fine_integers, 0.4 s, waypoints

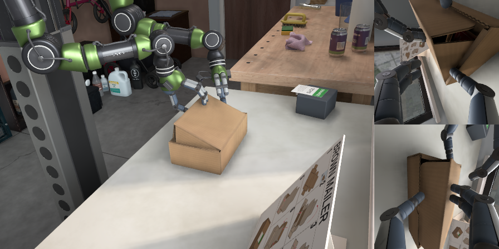R 474 42 123, 65 13 -75, 73 14 67, 49, tips 0 -33 145, 12 35 147, -12 33 147. L 547 108 124, 40 -83 -39, -7 40 -92, 56, tips 0 35 145, 12 -38 147, -12 -38 147. Base. Camera 883 -858 607, -39 78 -49, 91 40 -8
47421,4186,12273,16349,19913,7610,4924,0,-3273,14543,1151,3467,14739,-1152,3256,14695,54749,10797,12375,-4109,23574,-15215,5556,0,3492,14507,1151,-3798,14675,-1152,-3751,14660,0,0,0

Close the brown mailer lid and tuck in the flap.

45056,3976,8121,16650,20400,6995,6062,0,-3952,14598,1151,3811,14682,-1151,3814,14668,54356,11050,12166,-4215,23641,-15362,9846,0,7492,14007,1151,-4098,14675,-1152,-4051,14660,12,3,1
